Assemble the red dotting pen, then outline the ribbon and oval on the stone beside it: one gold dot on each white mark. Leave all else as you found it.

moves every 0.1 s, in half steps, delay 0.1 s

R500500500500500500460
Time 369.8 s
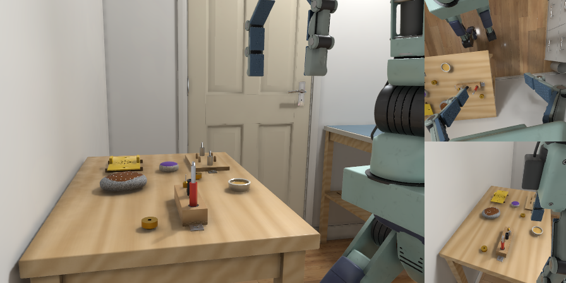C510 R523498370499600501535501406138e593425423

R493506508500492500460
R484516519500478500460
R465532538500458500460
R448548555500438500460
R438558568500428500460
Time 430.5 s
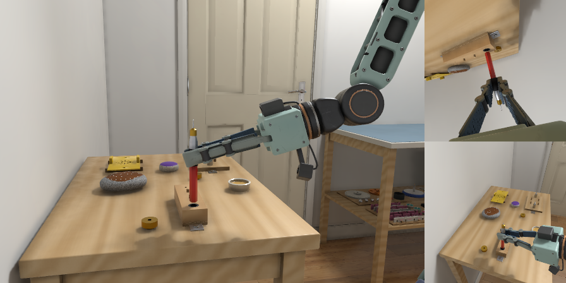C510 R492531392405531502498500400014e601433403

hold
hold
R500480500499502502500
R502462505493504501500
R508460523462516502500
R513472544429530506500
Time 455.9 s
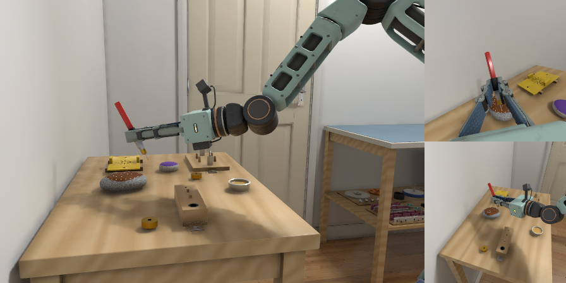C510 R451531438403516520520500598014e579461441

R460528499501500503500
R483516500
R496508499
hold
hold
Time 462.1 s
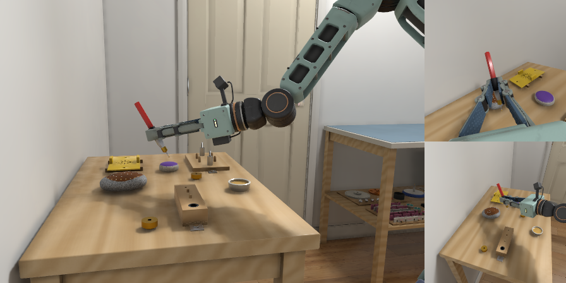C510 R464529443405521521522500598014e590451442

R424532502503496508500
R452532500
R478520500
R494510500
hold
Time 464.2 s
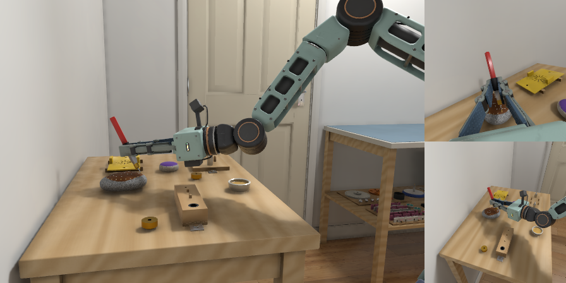C510 R451539444403514519519500598014e579466447

R495504513
R499510504
R500508500
hold
R500496500
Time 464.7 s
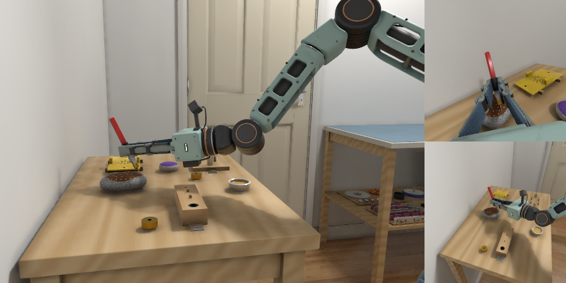C510 R450539446403514519519500598014e578467448

R498492499
R493492506e499494493
R490498513
R491506512
R498510506
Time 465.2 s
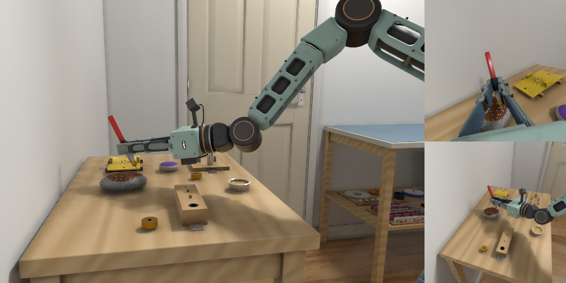C510 R449539448403514519519500598014e578467448

R500506500
hold
R500496500
R503488499
R520470497501500498500
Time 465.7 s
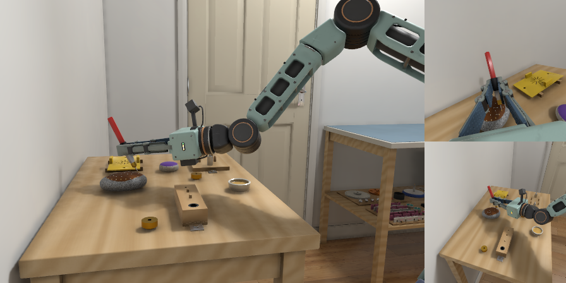C510 R449539448403514519519500598014e578467448

R543456496500502496500
R569456493499504493500
R590468491497504490500
R604482488496504488500
R608496487495506485500
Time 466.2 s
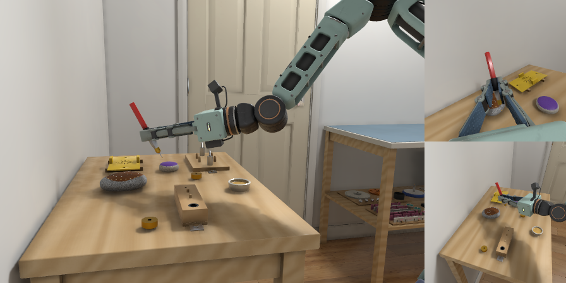C510 R466530446404520521521500598014e589453444

R608504489496508483500
R608506489496506483500
R608512487496506483500
R601524489497506486500
R582550490497504490500
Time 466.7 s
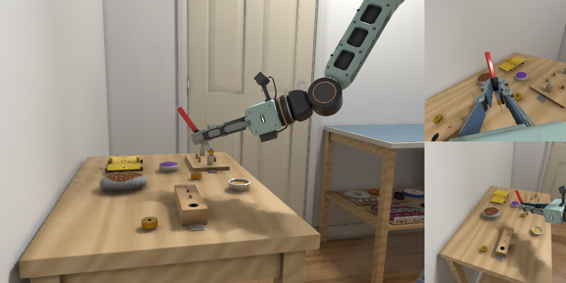C510 R495531442409534525527500596014e607436434

R561572492
R531568497
R512550498
R503526499
R500506500
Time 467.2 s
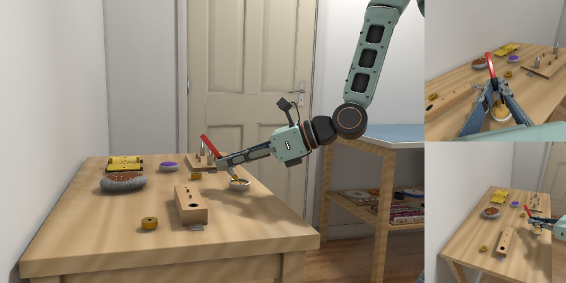C510 R506547441411537526528500596014e603441440

R497480501
R493456501
R473434504
R446426506501500503500
R419446508501498507500
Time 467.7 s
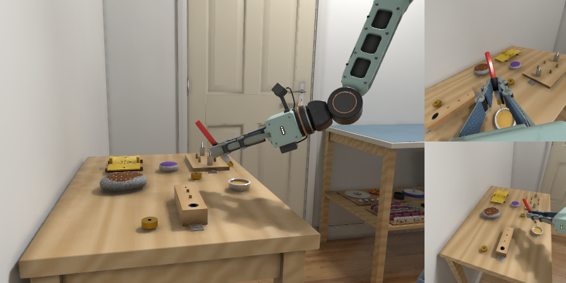C510 R500534442411537526528500596014e610434432

R397470510504494512500
R390490512504494517500
R387496513503494519500
R390498512504494517500
R390500512504492517500
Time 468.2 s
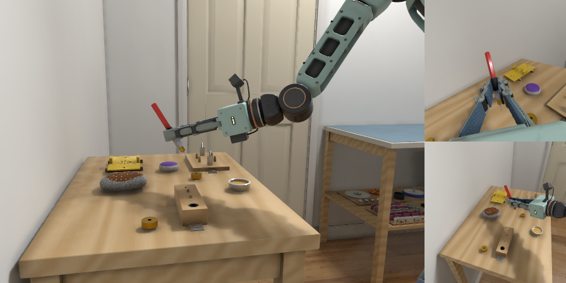C510 R474529445406525523524501597014e598444440

R392512511505494515500
R399526511504496512500e430580519
R422532505503496508500e442568509
R453532505500498504500
R480520503
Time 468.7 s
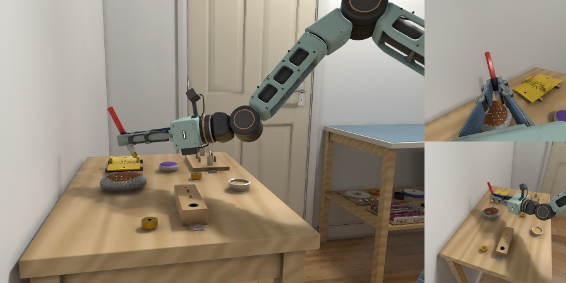C510 R448535447403514519520500598014e579465447

hold
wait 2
R500502500
hold
hold
R499510508
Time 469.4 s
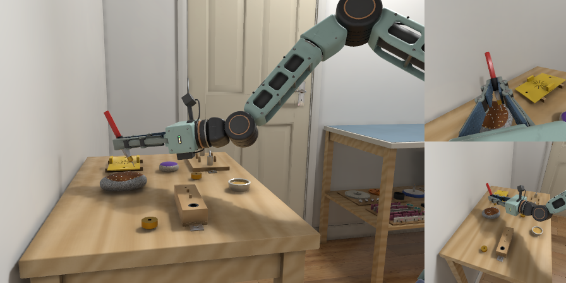C510 R447536447403514519520500598014e578466447

R499520513
R500520511
R499512504
R500506500
hold
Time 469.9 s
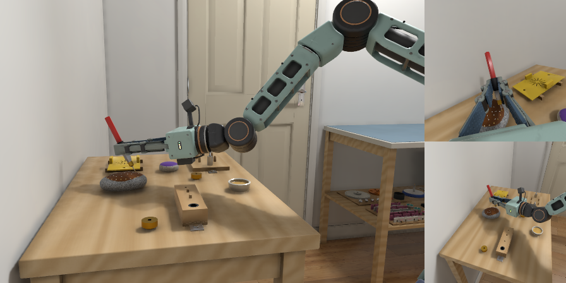C510 R447540449403514519520500598014e577469448

R500496500
R498492499
R490492503
R483496506
R488506504
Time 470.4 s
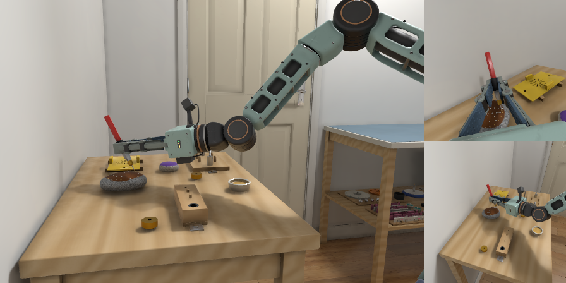C510 R446538450403514519520500598014e577469448

R496510500
hold
hold
R500498500
R498492499
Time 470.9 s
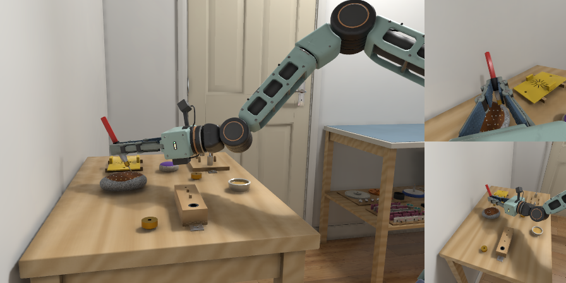C510 R444539450403514519520500598014e576470448

R491492501
R483496500
R487506501
R496510500
hold
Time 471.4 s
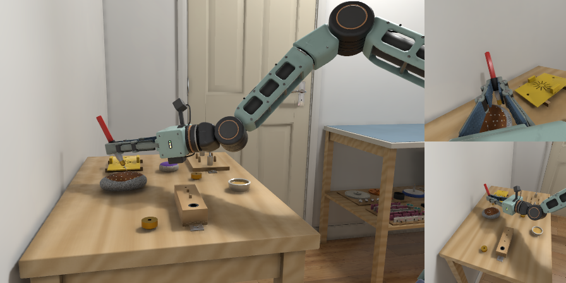C510 R442539450403514519520500598014e575471448

hold
R500496500
R503488499
R518472499
R538460496499500497500
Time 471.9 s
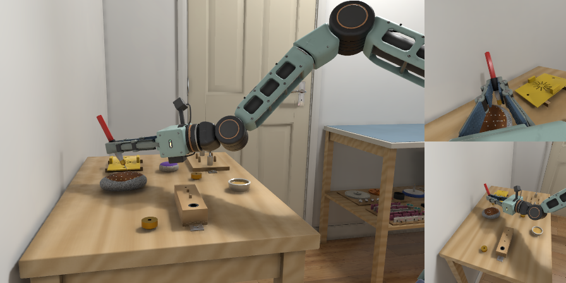C510 R443537450403514519520500598014e577469448

R565456494499502493500
R584462489499504491500
R598478487497506490500e559422472
R602496487496506488500
R602502487497504486500
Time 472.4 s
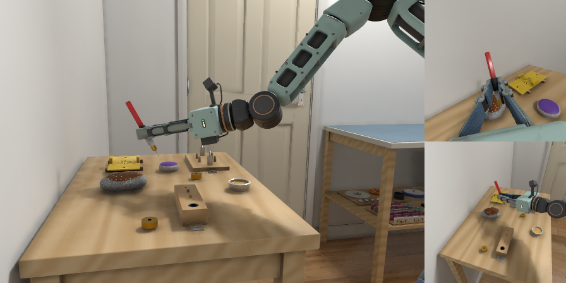C510 R463529447405521522522501597014e589453444

R603502485497504486500
R603502485496506488500
R603506485496506488500
R601514485498504488500
R594528486498504488500
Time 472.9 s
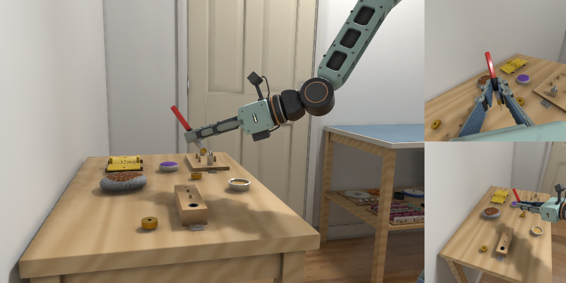C510 R492531443409533525526500597014e605438435

R573552490
R551568492
R527566496
R510548497
R501524498499500497500
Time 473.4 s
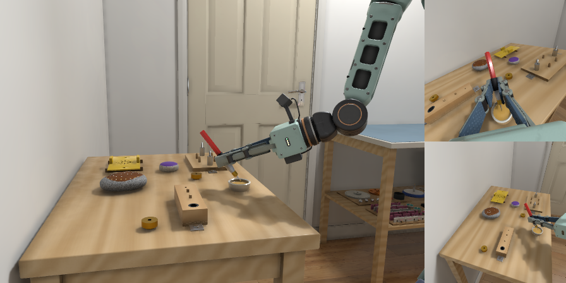C510 R506546441411537526528500596014e603441439

R500504500
R500480500
R495460502
R475438503
R450428506501500503500
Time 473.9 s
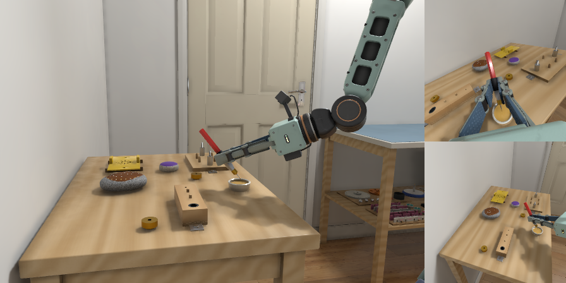C510 R504539441411538525527500596014e609436434

R425444509501498507500
R408468510503496510500
R396486512504496512500
R393494513503494514500
R393498513503494514500
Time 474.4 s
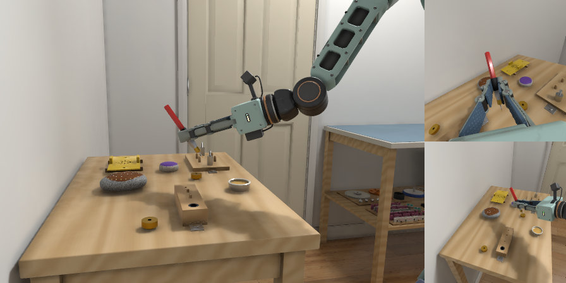C510 R482530444408531524525500597014e603439435

R393498513503494514500
R394500511505496515500
R396504512505496515500
R399516511504494512500
R405528511503496510500
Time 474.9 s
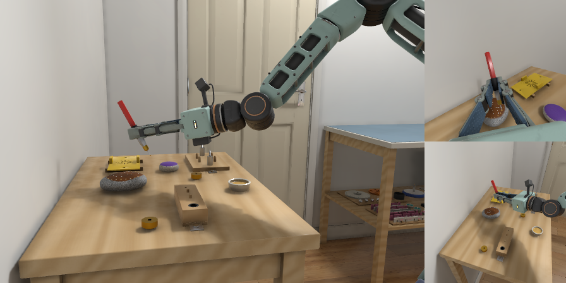C510 R450530448404517520521500598014e583460446

R431532507501498507500e449566503
R458530503
R482518501
hold
R500502500
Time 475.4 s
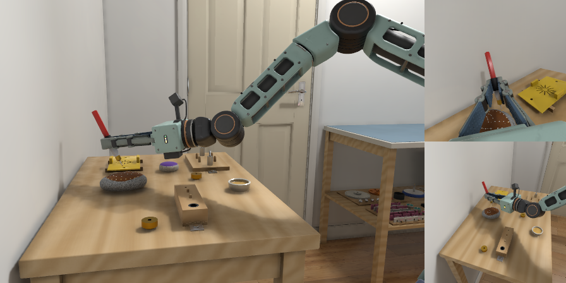C510 R439536449403514520520500598014e575470446

hold
hold
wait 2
R499510502
R497518501
R497518501
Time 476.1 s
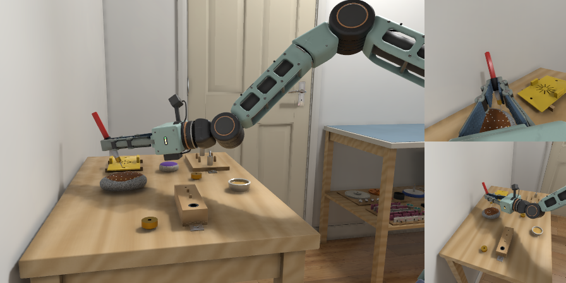C510 R439538449403514520520500598014e574472446

R500514500
hold
hold
R500498500
R498492499
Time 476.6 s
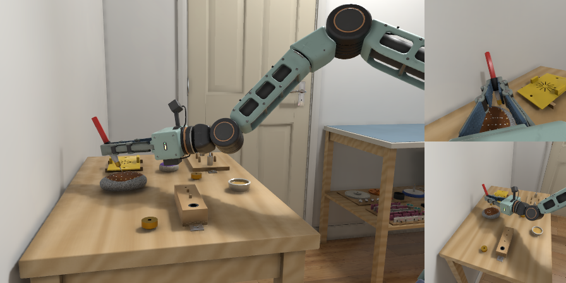C510 R439539449403514520520500598014e574473447

R492492493
R487496488
R490506492
R497510497
R498508499
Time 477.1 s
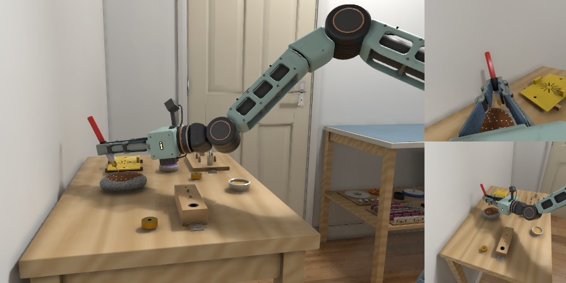C510 R437539448403514520520500598014e573473445

R500504500
R500498500
R498492499
R492492493
R488496487
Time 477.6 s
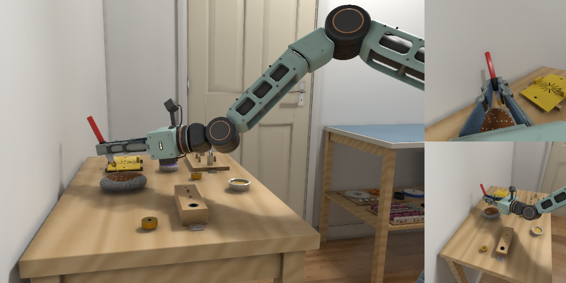C510 R436538447403514520520500598014e572474445

R492506488
R499510497
R500506500
R500502500500498500500
R500498500
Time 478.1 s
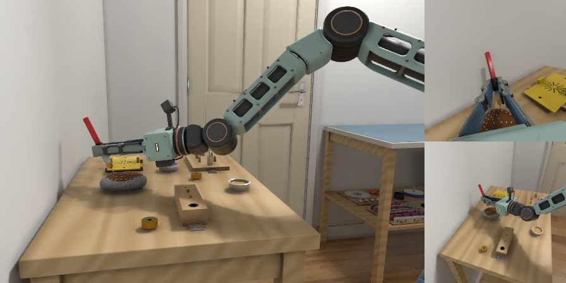C510 R435540446403514520520500598014e571475444

R504490500
R520470499
R542454497499502497500
R572454497499504493500
R595464495497504490500e562412484
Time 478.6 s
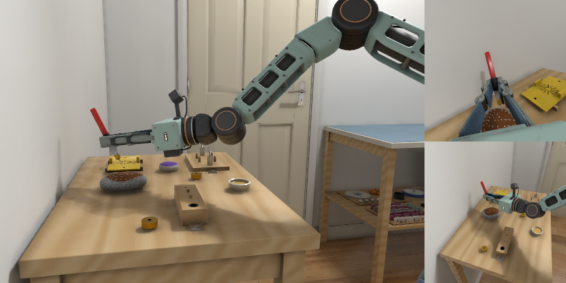C510 R442533445403515520520500598014e575468445

R605480495498504488500
R609496496496506488500
R610504495496506488500
R611504493496504488500
R610502495497504486500
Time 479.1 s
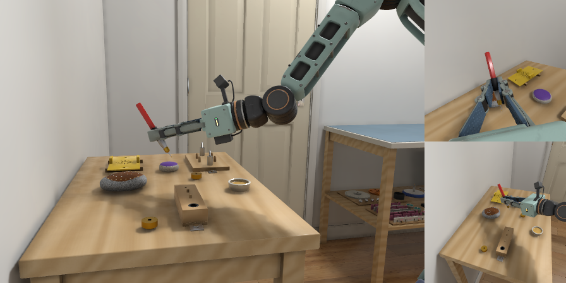C510 R474530443407527523524500597014e596445439

R610504495497506486500
R609510492498506488500
R606524493497504490500
R587548494499502493500
R562570495
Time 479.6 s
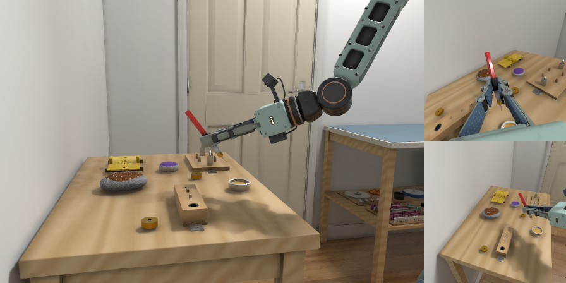C510 R502535441410537525527500596014e610435432

R533570498499502497500
R512550498
R503528499
R500504500
R497480501
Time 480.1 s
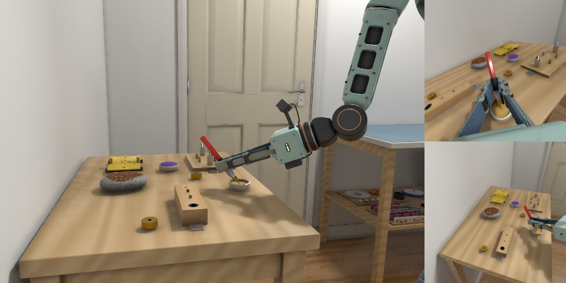C510 R506547441411538526528500596014e603441439

R493458501
R471436501
R447426504501498503500
R418446506501496507500
R400470507502496512500
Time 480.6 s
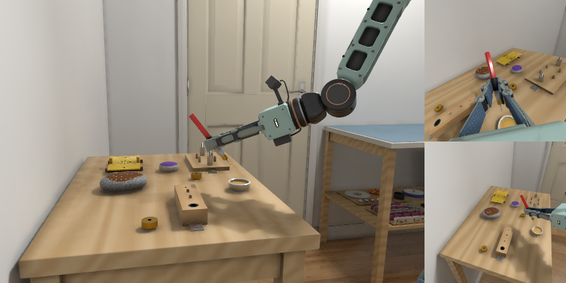C510 R498532442410537525527500596014e610434432

R389488507504496512500
R389496507504496512500
R389498507503496514500
R389498507503494514500
R389500507503494514500
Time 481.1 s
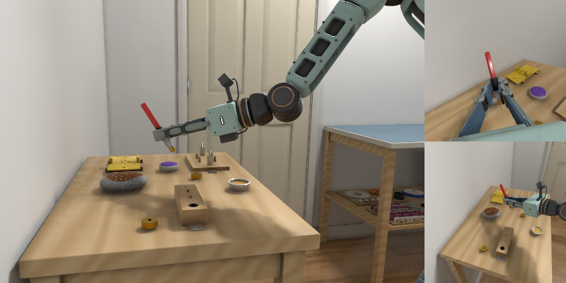C510 R468529444406526523524500597014e595446439

R389502507503494514500
R392514506504496512500e432576509
R400526507503496510500e432580503
R423534504501496507500
R453532505
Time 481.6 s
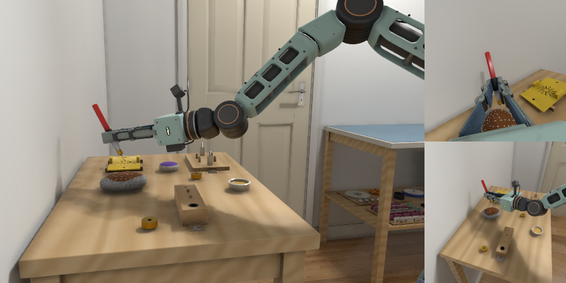C510 R438533446403515519519500598014e574469444

R478518500501500503500
hold
R502502501
R502502501
hold
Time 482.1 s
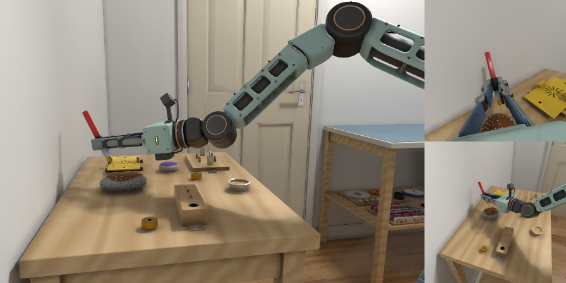C510 R435536446403514519519500598014e572472444

hold
hold
R497510490
R494518483
R494520487
R498514495
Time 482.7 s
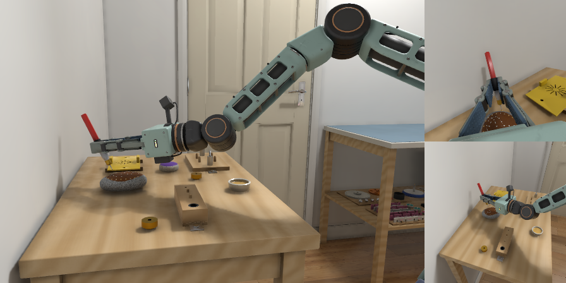C510 R434539444403514519519500598014e570475443

R500506500
hold
R500498500
R500492500
R504488491
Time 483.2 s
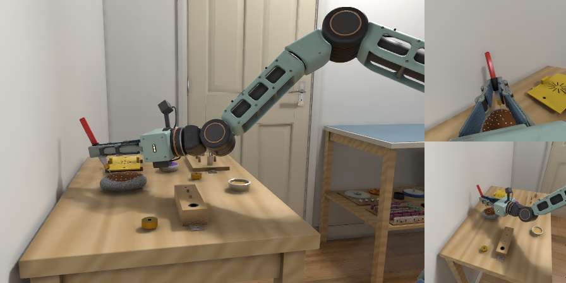C510 R434539444403514519519500598014e570475443

R509488482
R507494483
R504502491
R501508498
R501510498
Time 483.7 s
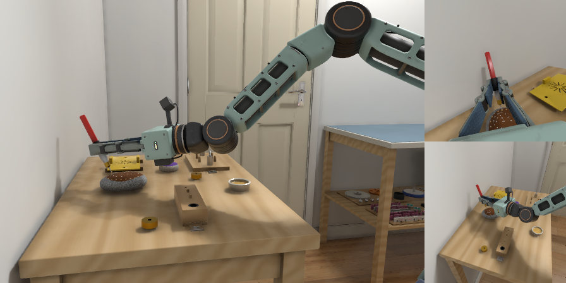C510 R436538440403514519520500598014e570473442

hold
R500502500
R500498500
R502492501
R506492507
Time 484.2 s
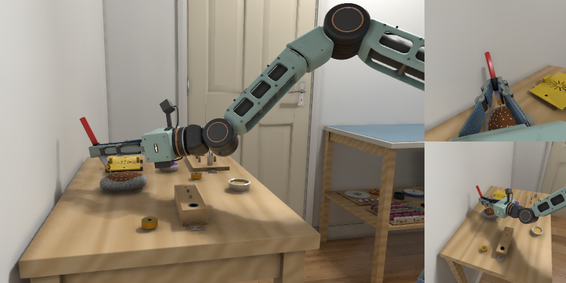C510 R436539440403514519519500598014e570474442

R511496511
R510504508
R503508503
hold
R500502500
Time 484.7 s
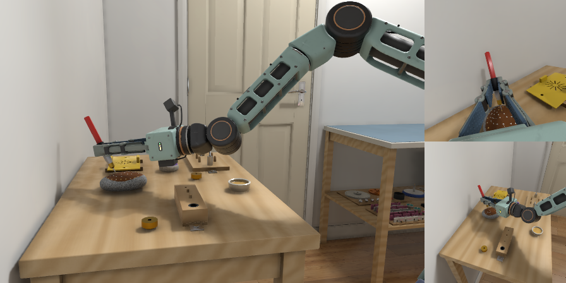C510 R437539442403514519519500598014e572473443

R500498500
R504490500
R522472500501500498500
R543456500499502497500
R571458500499502493500
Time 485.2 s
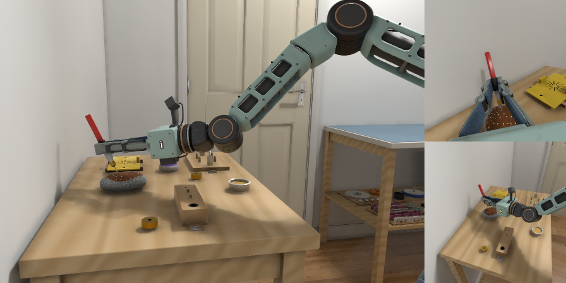C510 R439536442403514519519500598014e573470443

R591470500497504490500
R603484500497504490500
R608496500496506488500e564430480
R610502501496506488500e564434474
R608504498497506486500
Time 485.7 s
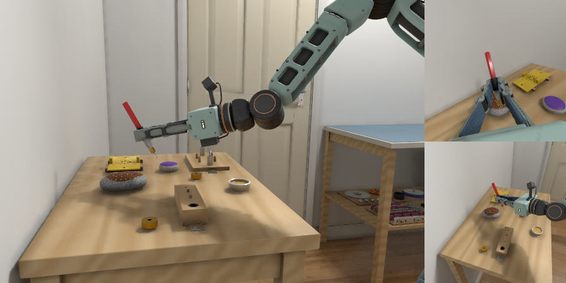C510 R463529442405523522522500597014e590450441

R608504500497506486500
R608506498496504488500
R608512498496504488500
R601524500498504488500
R581550498499504493500
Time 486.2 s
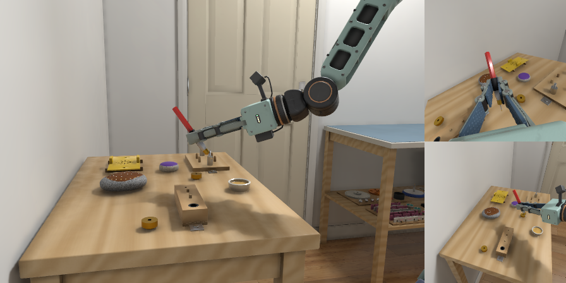C510 R496532441410535525527500596014e610434431

R557572497
R530568499499500497500
R512548498
R503524499
R500506500
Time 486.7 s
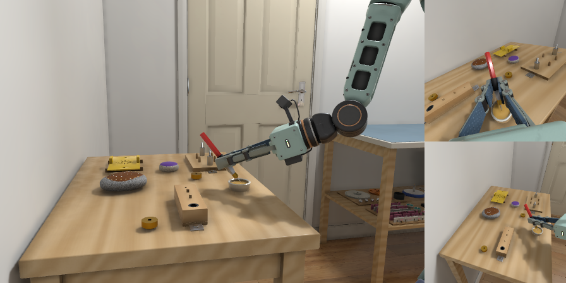C510 R506546441411538526528500596014e603441439

R499482502
R493460501
R474436500
R450426501501500503500
R424444502501498507500
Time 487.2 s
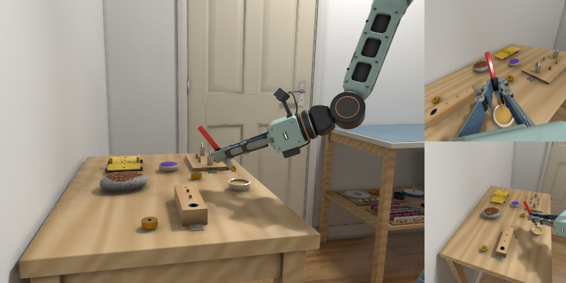C510 R503537441411538526528500596014e610434431

R403468500502496512500
R394488501504496512500
R392494500503494514500
R392498500503494514500
R393500502503494514500
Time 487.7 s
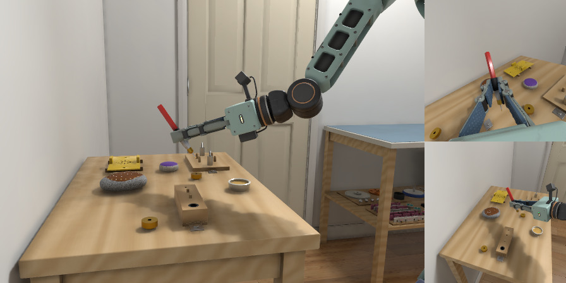C510 R476529441407528523524500597014e595445439

R392500500503496514500
R394502501503496514500
R395516499504494512500
R405528501503496510500
R428532501501498507500
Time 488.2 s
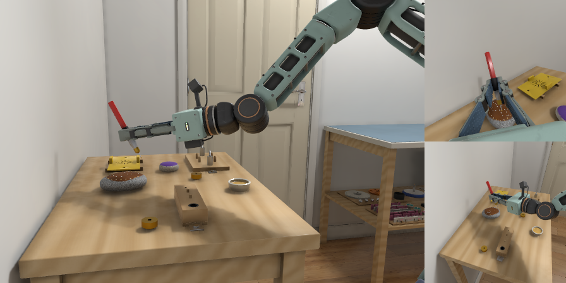C510 R447531442403516520520500598014e577464443

R455530499
R478520500502498501500
R496510500
hold
hold
